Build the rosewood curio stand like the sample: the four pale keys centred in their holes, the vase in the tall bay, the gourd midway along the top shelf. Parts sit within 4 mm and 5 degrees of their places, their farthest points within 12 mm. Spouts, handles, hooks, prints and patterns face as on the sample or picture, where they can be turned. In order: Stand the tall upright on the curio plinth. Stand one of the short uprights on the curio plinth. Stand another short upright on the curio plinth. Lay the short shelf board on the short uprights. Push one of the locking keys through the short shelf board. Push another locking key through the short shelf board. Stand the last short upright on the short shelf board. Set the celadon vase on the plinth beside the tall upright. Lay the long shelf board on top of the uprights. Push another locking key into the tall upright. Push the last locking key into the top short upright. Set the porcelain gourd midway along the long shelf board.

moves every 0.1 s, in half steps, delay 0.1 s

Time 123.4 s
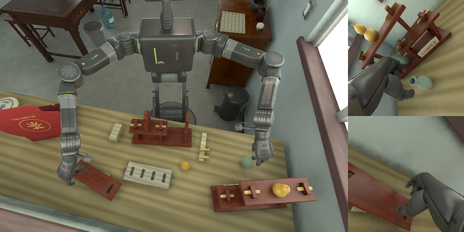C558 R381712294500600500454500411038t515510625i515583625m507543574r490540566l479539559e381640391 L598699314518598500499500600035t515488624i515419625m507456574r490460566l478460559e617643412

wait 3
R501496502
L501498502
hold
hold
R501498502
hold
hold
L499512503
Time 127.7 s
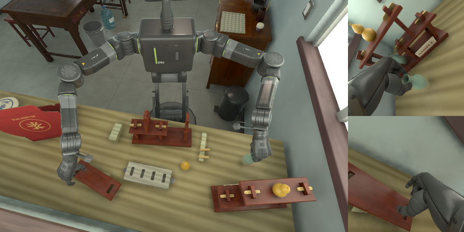C558 R382711294500600500454500411038t515510625i515583625m507543574r490540566l479539559e381639391 L595699317517599500499500600007t515469624i516437625m507456569r490460561l479460555e617644413

L427440563m500500497r500499497l500499498
L419446569500502500500e509480516
Re504494495 L416448571m500500497r500499498l500499498e501478506
L414450572502502499500e501478502
L414450572
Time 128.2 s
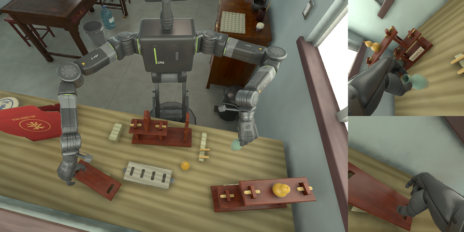C558 R381712294500600500454500411038t515510625i515583625m507543574r490540566l479539559e381639391 L577685332517598499500501600007t515468624i516437625m507456564r490459557l478459552e620640418

L417454573503502501500t501489497m500499499r499499499l500499499
L416452571501502502500
L414452572
L414452572502504499500r500498499
L416454571e471464459
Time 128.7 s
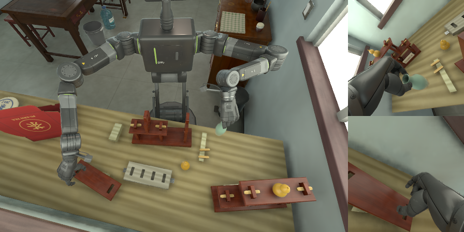C558 R381711294500600500454500411038t515510625i515583625m507543574r490540566l479539559e381639391 L556674349517599499502501600007t515468624i516437625m507455563r490458556l478458551e618635415

L416454571e463456454
L414452572501502502500
L414452572
L415452574
L416452571502502499500e427420453
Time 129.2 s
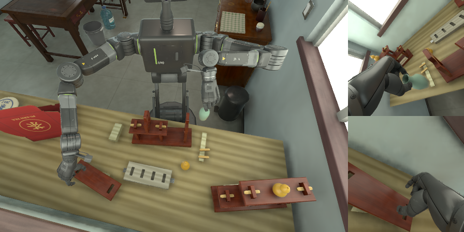C558 R381712294500600500454500411038t515510625i515583625m507543574r490540566l479539559e381639391 L538664364517599499504501600007t515468624i516437625m507455563r490457556l478458551e608625403

L413452570e418398467
L410454560502502499500e411392478
L405464543e399416473
L405476509501502502500e403448469
L420500462
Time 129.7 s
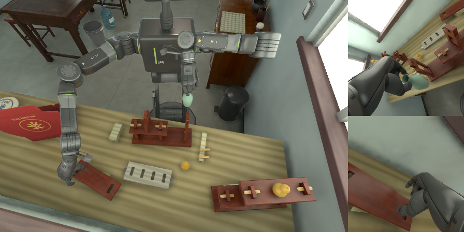C558 R381711294500600500454500411038t515510625i515583625m507543574r490540566l479539559e381639391 L513653379518598499505500600007t515468624i516437625m507455563r490457556l478458551e587603395

L442522422501502502500
L463538404
L474546407
L482550425498502501500
L489550447
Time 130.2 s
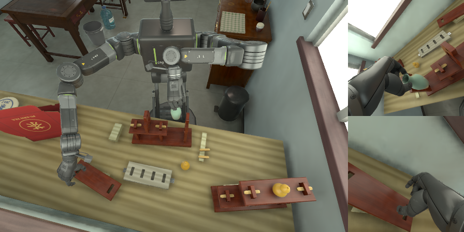C558 R381712294500600500454500411038t515510625i515583625m507543574r490540566l479539559e381639391 L501660361518598500506499600007t516468624i516437625m507455563r490457556l478458551e574607386

L495544471e492524486
L500532488
L504516498
hold
L503498501
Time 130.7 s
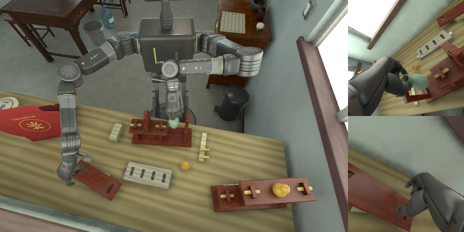C558 R381712294500600500454500411038t515510625i515583625m507543574r490540566l479539559e381638391 L499669355517598499507500600007t516468624i516437625m507455563r490457556l478458551e572612382

hold
hold
hold
hold
L504498503
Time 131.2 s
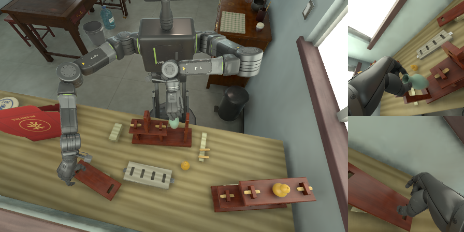C558 R381712294500600500454500411038t515510625i515583625m507543574r490540566l479539559e381638391 L499669355517598499507500600007t516468624i516437625m507455563r490457556l478458551e572612382

hold
hold
L504496503
hold
L504498503
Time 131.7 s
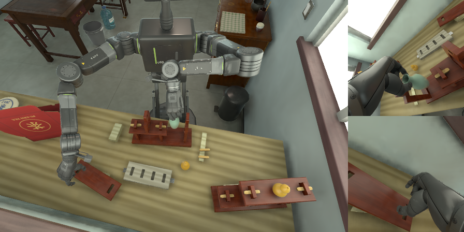C558 R381712294500600500454500411038t515510625i515583625m507543574r490540566l479539559e381638391 L499669355517598499507500600007t516468624i516437625m507455563r490457556l478458551e572612382

L503516501
L502538499
L502566499
L502588499t502490497
L503600501e492550481
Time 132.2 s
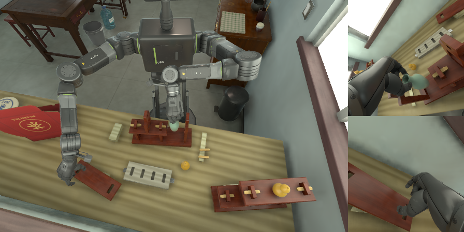C558 R381712294500600500454500411038t515510625i515583625m507543574r490540566l479539559e381638391 L500678354517598499507500600007t516468624i516437625m507455563r490457556l478458551e572616381

L501598502e486548483
L502578504
L502558504
L504538503
L503526501
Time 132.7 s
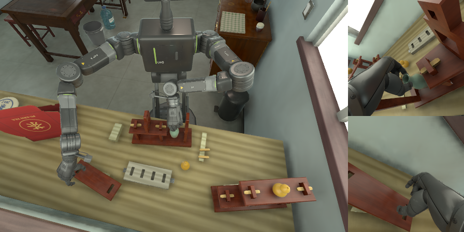C558 R381712294500600500454500411038t515510625i515583625m507543574r490540566l479539559e381638391 L500698354517598499507500600007t517468624i516437625m507455563r490457556l478458551e570627377

L501512502
hold
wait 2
Rt500495500i500505500 L503500501t500494498i501507498
Rt500490500i500511500 Lt500499500i500501500
Rt500484500i500516500 Lt500501500i500499500
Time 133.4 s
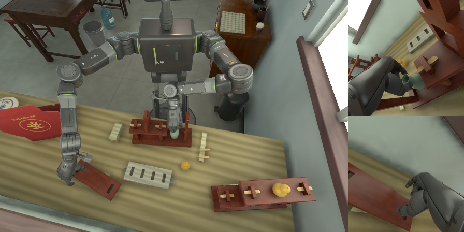C558 R381712294500600500454500411041t515508625i515585626m507543574r490540566l479539559e381638391 L500701354517598499507500600008t517469624i516437625m507455563r490457556l478458551e569630376

Rt500483499i500513500 Lt500501500i500498500
Rt500488498i500511498 Lt500502500i500498500
Lt500502500i500497500
Lt500508500i500493500m500501503r500502502l500501502
Lt499513500i500487500m500501507r500501504
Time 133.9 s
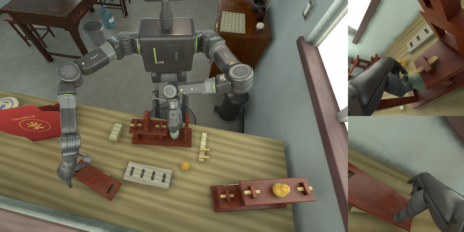C558 R381712294500600500454500411068t515490623i515601625m507543574r490540566l479539559e381638391 L500701354517598499507500600012t517472624i516434625m507455563r490457556l478458551e569630376

Rt500499500 Lt499515500i500487500m500502507r500502507l501502505
Lm499501507r500501506l501503504
Li499495500m499500505r500501503l501502505
Lr500500502l500501504
Lr500500502
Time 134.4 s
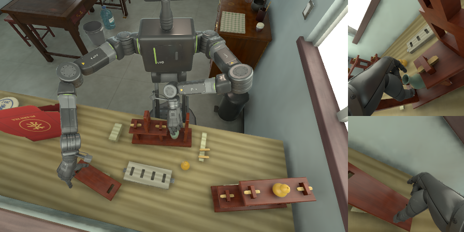C558 R381712294500600500454500411069t515488623i515602625m507543574r490540566l479539559e381638391 L500701354517598499507500600034t516487624i515419625m506457573r490459563l479461557e569630377

hold
R510494501 L501488502r500500502
R530492502 L502468504
R553494501 L502440508l501500500
R572504499 L502416524e505446513
R573514496 L502400542
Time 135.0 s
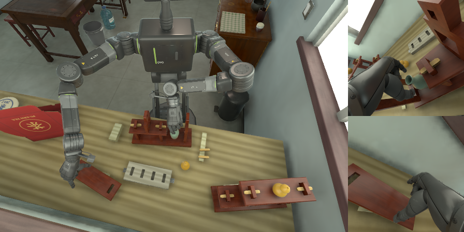C558 R386711294500600500454500411069t515488623i515602625m507543574r490540566l479539559e382638390 L499695355517599499507500600035t516488624i515419625m506457574r490459566l478461559e570627377

R554526498 L501396556
R526528502 L501398565
R508518502 L500400571e497436524
L499402573e492434527
L500404575e494424535
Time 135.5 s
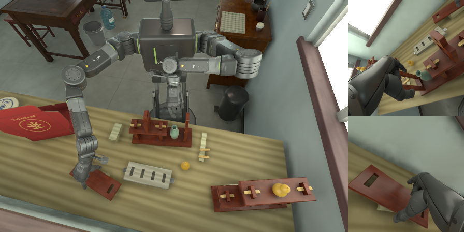C558 R397717293500600500454500411069t515488623i515602625m507543574r490540566l479539559e387640386 L500671367517599498507500600035t516488624i515419625m506457574r490459566l479461559e571612382

L506404574e499414548
L516402571e511418558
L534406561501498502500e537426571
L562418546502498504500e571452575
L587434526501496506500
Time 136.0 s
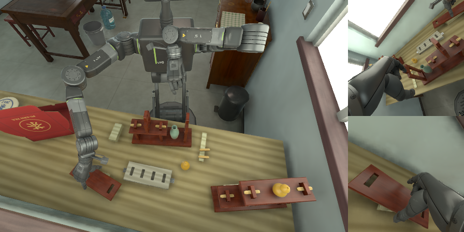C558 R397717293500600500454500411069t515488623i515602625m507543574r490540566l479539559e387640386 L502648384517599498507501600035t516488624i515419625m506457574r490459566l479461559e573593394

L607458501502496508500
L616480482502496508500
L618492470501496506500
L617496468499496507500
L615498469499496507500
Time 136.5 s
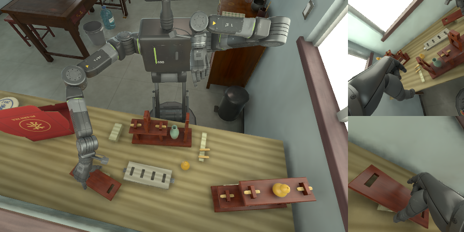C558 R397717293500600500454500411069t515488623i515602625m507543574r490540566l479539559e387640386 L526639384511599500503500600035t516488624i515419625m506457574r490459566l479461559e601600409

L616498471499496507500e583580578
L615498469498494505500e568572579
L613502466498494505500e556568577
L610512460498496505500
L601528456501496506500
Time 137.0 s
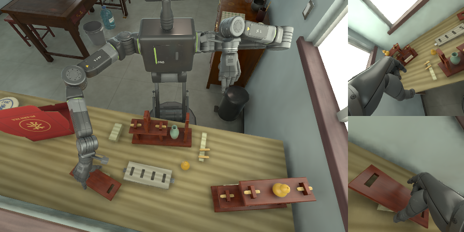C558 R397716293500600500454500411069t515488623i515603625m507543574r490540566l479539559e387640386 L554639375504600500499500600035t516488624i515419625m506457574r490459566l479461559e621620428

L589550449500496504500
L568568445499498503500
L542584443
L522594445498500501500
L508600443
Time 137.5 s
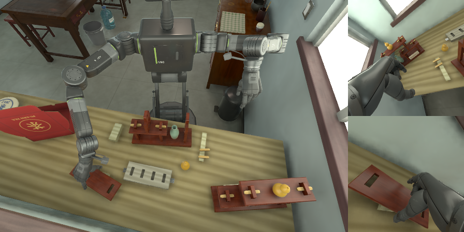C558 R397716293500600500454500411069t515488623i515603625m507543574r490540566l479539559e387640386 L574652363500600500498500600035t516488624i515419625m506457574r490459566l479461559e626633438

L500602445
L496602447
L496602447
L495602446
L495604446
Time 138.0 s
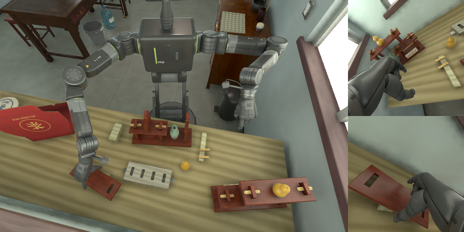C558 R397717293500600500454500411070t515488623i515603625m507543574r490540566l479539559e387640386 L576678349500600500497500600035t516488624i515419625m506457574r490459566l479461559e626637434

L495604448e487512455
L495604448e481518449
L494602451e482520451
L494598460
L495582473
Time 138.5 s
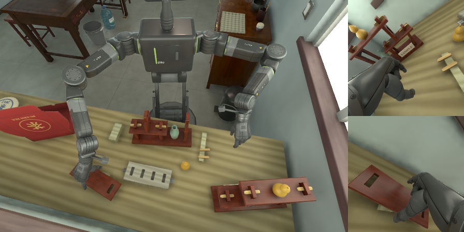C558 R397716293500600500454500411070t515488623i515603625m507543574r490540566l479539559e387640386 L576701337500600500498500600035t516488624i515418625m506457574r490459566l479461559e622642423

L494552485
L497526495
hold
hold
hold
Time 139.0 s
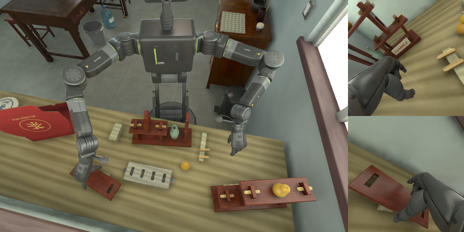C558 R397716293500600500454500411070t515488623i515603625m507543574r490540566l479539559e386640387 L575716332500600500497500600035t516488624i515419625m506457574r490459566l479461559e620646418

hold
hold
hold
L496496502
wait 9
R499514503
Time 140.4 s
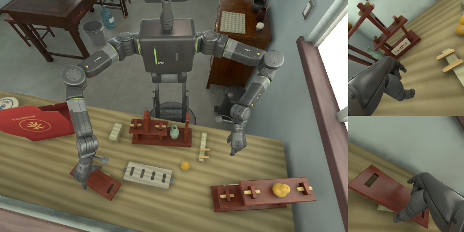C558 R397717293500600500454500411070t515488623i515603625m507543574r490540566l479539559e386640387 L575716332500600500497500600035t516488624i515419625m506457574r490459566l479461559e620646418

R498528501
R498534501
R498526501500500500500
R499516503
hold
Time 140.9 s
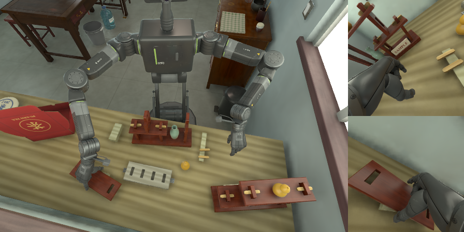C558 R397723293500600500454500411070t515488623i515603625m507543574r490540566l479539559e387643386 L575716331500600500497500600035t516488624i515419625m506457574r490459566l479461559e620646418

hold
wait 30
Rt500510501i500495501
Ri500495501
Ri500496500
Rt499502500i500504499
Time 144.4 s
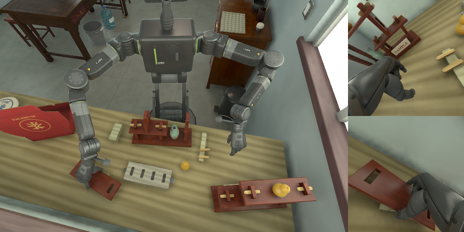C558 R397723293500600500454500411060t515496624i515597626m507543574r490540566l479539559e388644386 L575716332500600500497500600035t516488624i515419625m506457574r490459566l479461559e620646418

Rt500509502i500497501r500500499l500500499
Rt500517502i500488502m500500497r500500497l500500497
Rt501523502i501480503l501500497
Rt501521501m500500497r500500497
R501490502m500500497r500500497l501501498
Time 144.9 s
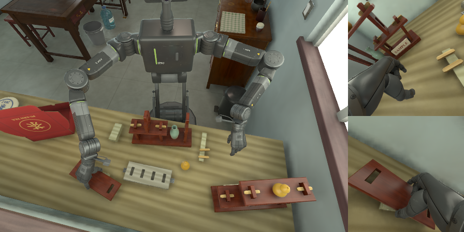C558 R397723293500600500454500411056t515499625i515598626m507543571r490540564l479539557e388644386 L575716332500600500497500600035t516488624i515419625m506457574r490459566l479461559e620646418

R502474504m500500497l501501498
R514452508500498500500i500481502m500500497r500500497l500500498
R531434519500496500500m500500497r500500497l500500498e488456511
R552426529500494500500t500510498i500493498m500500497l500500498
R566424537500492500500t499496499i499519497m500500505r500500504l500500504
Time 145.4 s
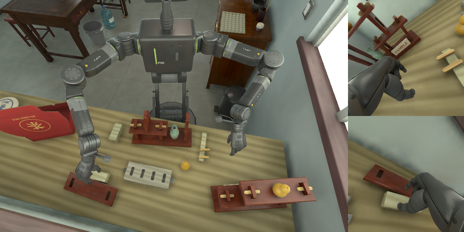C558 R401714295500600500455500411027t516519626i515578628m507544567r490540560l479540554e386639387 L575716332500600500497500600035t516488624i515419625m506457574r490459566l479461559e620646418

R551452531t499500499i499515497m500500508r500500507l500499506
R525478516500496500500t499503500i499510498
R502496504t500505500i501501499r500501503
Rt500505500i500496500
Rt500505500i500495500
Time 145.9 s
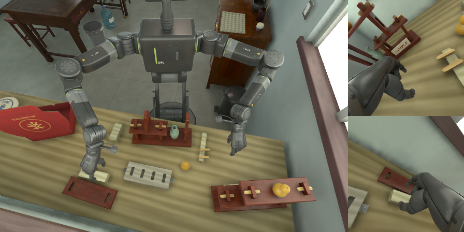C558 R409706300499600500458499409030t515522625i515591625m507544574r490540566l479539559e384632389 L575716332500600500497500600035t516488624i515419625m506457574r490459566l479461559e620645417

hold
Ri500496500
Rt500503500i500495500
Rt500504500i500495500
Ri500495500
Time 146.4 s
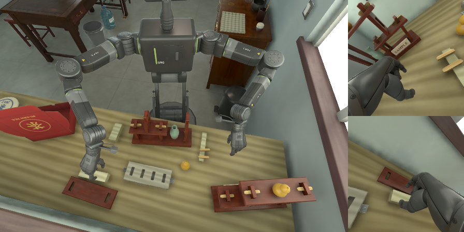C558 R409706300500600500458500409021t515527625i515583625m507544574r490540566l479539559e384632389 L575716332500600500497500600035t516488624i515419625m506457574r490459566l479461559e620645418

Rt500504500i500495500
Rt500504500i500495500
Rt500504500i500495500
Rt500504500i500495500
Rt500504500i500494500
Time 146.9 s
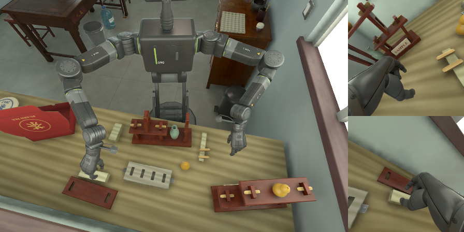C558 R409706300500600500458500409011t515533625i515576625m507544574r490540566l479539559e384632389 L575716332500600500497500600035t516488624i515419625m506457574r490459566l479461559e620645418

Rt500505500i500494500
Rt500505500i500494500
Rt499505500i500494500
Rt499505500i500494500
Ri501494500
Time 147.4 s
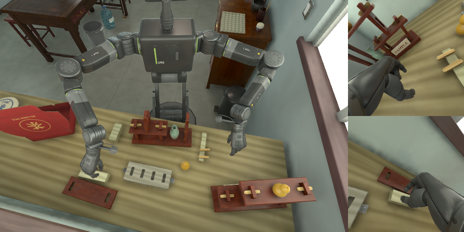C558 R409706300500600500458500409000t515540625i515567626m507544574r490540566l479539559e384632389 L575716332500600500497500600035t516488624i515419625m506457574r490459566l479461559e620645418

Ri500494500
Ri501494500
Ri500494500
R499496503i501494500
Ri501494500e498504501 L499496503e500504500
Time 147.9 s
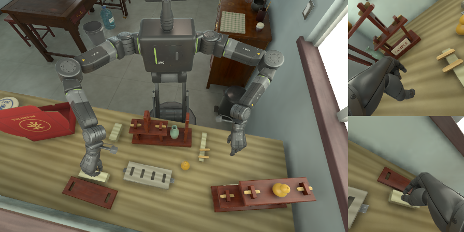C558 R409706300500600500458500409000t514543625i516558626m507544574r490540566l479539559e384632389 L575716332500600500497500600035t516488624i515419625m506457574r490459566l479461559e620645418

Ri501494500e496508502 Le503512501
R499496503t501504498i501495498e494514501 L499496503e504520503
Rt502513495i502487495m500500498r500500498l500501498e492518502 Le506524503
Rt502515494i502486494m500500497r500500497l501500497e490520503 L500492500e506528503
Rt501505498i501495498m500500497l501501497e489526501 Le508532502
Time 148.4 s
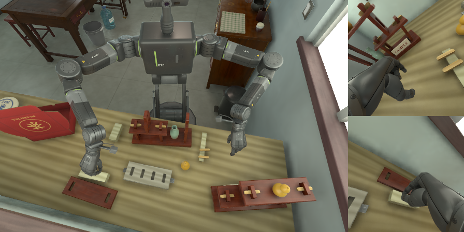C558 R409705300500600499459499409000t515543624i517553625m507544573r490540565l478539558e383634390 L575716332500600499497501600035t516488624i515419625m506457574r490459566l479461559e621648418

Rt501504499i501496499m500500497r500500497l501501498e489528501 L500494500e509534504
Rt501503499m500500497r500500497l500500498e492528502 Le508534502
R501498502i501496499m500500497l500500498e491526500 Le505534502
Rt501504498r500501498l500500499e493522499 L499498503e504530500
L499500503e501522497
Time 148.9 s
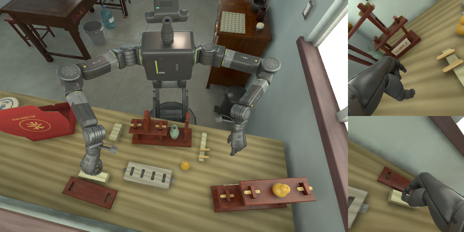C558 R409706300500600500459500409000t515543624i517554626m507544568r490540561l479540555e380641390 L575716331500600499497501600035t516488624i515419625m506457574r490459566l479461559e622657419

R499502503e496516497 Le501518497
hold
Ri500497499
hold
Rt500504499
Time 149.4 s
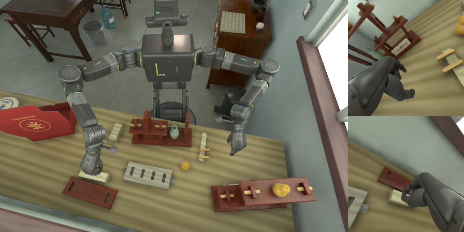C558 R409706300500600500458500409000t515542624i517554626m507544568r490541560l479540555e379644390 L575716332500600500497500600035t516488624i515419625m506457574r490459566l479461559e623660419

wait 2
R483500489500498500500 L488478516
R463502474500494500500 L475452534499500498500
R442504461500490500500 L462426551499502498500
R428506452500488500500 L454414562501502497500
R422506445499488498500t501503498 L449406564501502497500
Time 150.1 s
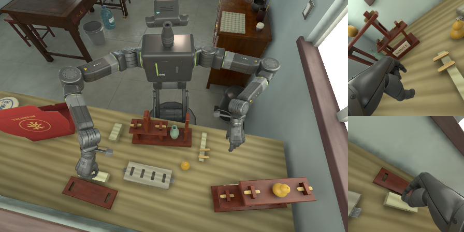C558 R403706295499600500462500408000t514542624i517554626m507544568r490541560l479540555e379645390 L571709337501600499498501600035t516488624i515419625m506457574r490459566l479461559e624659421

R422510445499488498500 L450406566501502497500
R425518445498488501500 L451406565503502496500
R430524451498490501500 L450406566503502496500e491460487
R449530464498492501500 L445408566503502496500e483448477
R469530481 L441412567500502496500
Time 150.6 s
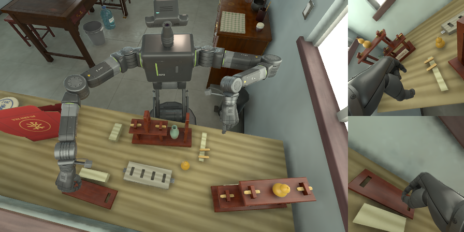C558 R385710282500600500471500404000t515542623i517554626m507544568r490541560l479540555e384653383 L559686352504600499499501600035t516488624i515419625m506457574r490459566l479461559e623652421

R489520492 L429420566502502495500
L418430563502504495500
R501498502500500500500 L404446557502504495500
R499498503 L394460553502504495500
L386476546501504493500e403416423
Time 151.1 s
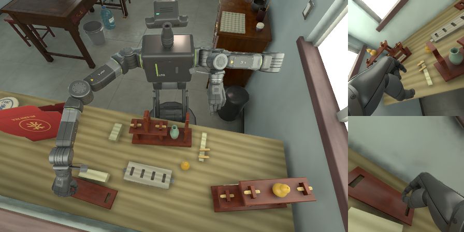C558 R381715279500600500473500404000t515542623i517554626m507544568r490541560l479540555e387658381 L542668367508600499501501600035t516488624i515419625m506457574r490459566l479461559e614637410

L383488541501504493500e387418427
L382500535501504493500e377426433
L382506526501504493500
L391522500502504495500
L403540473502504495500
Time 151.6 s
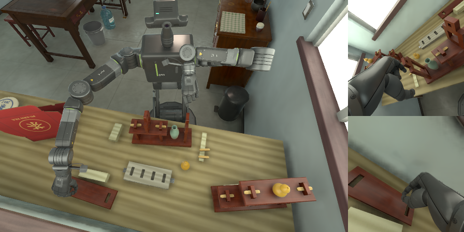C558 R380715279500600500473500404000t515542623i517554626m507544568r490541560l479540555e387658381 L513666376515599499505501600035t516488624i515419625m506457574r490459566l479461559e586618392

L439558442
L471568422
L496578413e495556466
L503582418e503554471
L505576443e502544478
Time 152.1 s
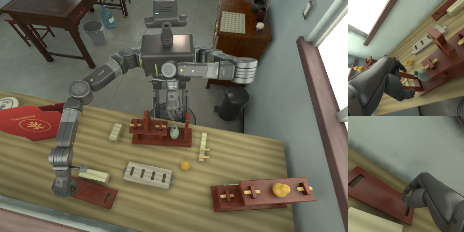C558 R380715279500600500473500404000t515542623i517554626m507544568r490541560l479540555e387657381 L499680362517598500506499600035t516488624i515418625m506457574r490459566l479461559e571624381

L503562469e498536483
L503536489e499524489
hold
hold
hold
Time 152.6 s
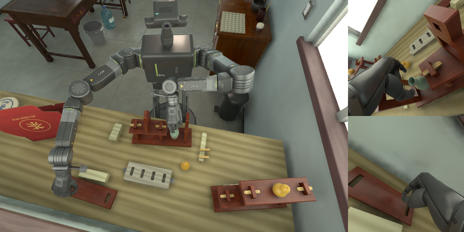C558 R380715279500600500473500404000t515542623i517554626m507544568r490541560l479540555e387657381 L499693354517599499506499600035t516488624i515419625m506457574r490459566l479461559e571631377

hold
hold
L503498501
R504496503 L505498502
hold
hold
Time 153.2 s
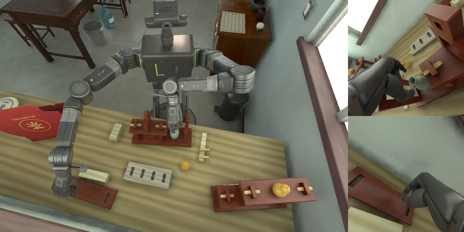C558 R380715279500600500473500404000t515542623i517554626m507544568r490541560l479540555e387657381 L499693354517599499506500600035t516488624i515419625m506457574r490459566l479461559e571631377

hold
L503516501499500498500
L504532503
L502538504
L502530504498502501500
Rt501504499 L501516502
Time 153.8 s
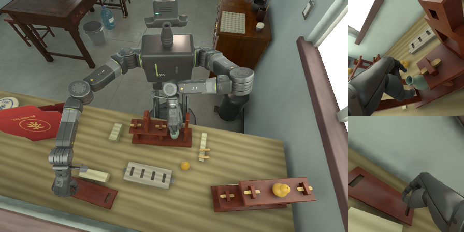C558 R380715279500600500473500404000t515542623i517554626m507544568r490541560l479540555e387657381 L500698354518598499506500600035t516488624i515419625m506457574r490459566l479461559e571634376

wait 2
R502496504
hold
Lt499495500i500505500
hold
Li500505500
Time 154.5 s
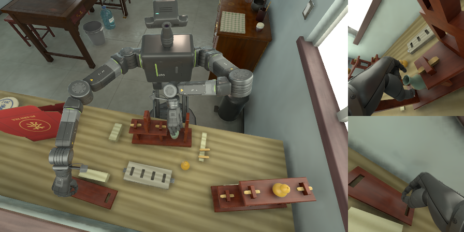C558 R380715279500600500473500404000t515542624i517554626m507544568r490541560l479540555e387657381 L499700354517598498507501600034t515487624i515419625m506457574r490459566l479461559e571635375

Lt500496500i500505500
Lt500496500i500505500
Li500505500m500500501
Lt500496500i500505500
Lt500496500i500505500
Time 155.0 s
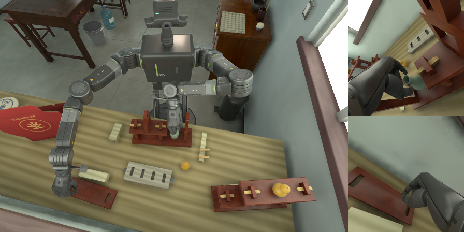C558 R380715279500600500473500404000t515542624i517554626m507544568r490541560l479540555e387657381 L499700354517598498507501600024t515480624i515427625m506457574r490459566l479461559e571635375

Lt500496500i500505500
Lt500496500i500505500
Lt500496500i500505500
Lt500496500i500505500
Lt500496500i500505500
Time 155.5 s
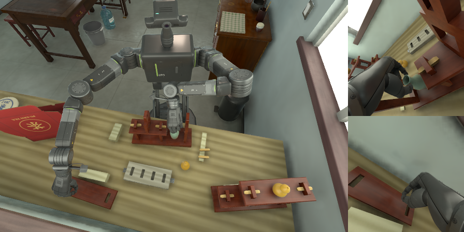C558 R380715279500600500473500404000t515542624i517554626m507544568r490541560l479540555e387657381 L500700354517598498507501600015t515475624i515434626m506457574r490459566l479461559e571635375

Lt500496500i500505500
Lt500495500i501506500
Lt500498499i500503499
Lt500494498i501506497m500500498r500500499l500500499
Lt501489497i502510496m500500497r500500497l500500497
